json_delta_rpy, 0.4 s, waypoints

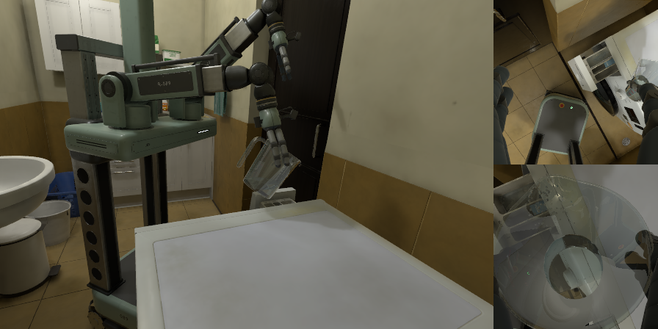R 585 -142 161, 31 -3 -95, 41 -90 16, 116, tips 0 -69 146, 12 68 148, -12 59 148. L 520 148 422, 36 -2 -93, 24 -96 12, 126, tips 0 75 145, 12 -74 147, -12 -74 147. Camera 744 -829 350, -33 90 -29, 93 37 7

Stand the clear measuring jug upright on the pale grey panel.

{"right": {"position": {"x": 65.1, "y": -142.4, "z": 3.9}, "rotation": {"roll": 14.7, "pitch": -18.0, "yaw": -2.1}, "grip": 0.79, "thumb": {"thumb_x": 0.0, "thumb_y": 16.3, "thumb_z": 4.3}, "index": {"index_x": 0.0, "index_y": -9.6, "index_z": 3.1}, "middle": {"middle_x": 0.0, "middle_y": -26.2, "middle_z": 0.9}}, "left": {"position": {"x": 0.0, "y": -0.2, "z": 0.1}}}
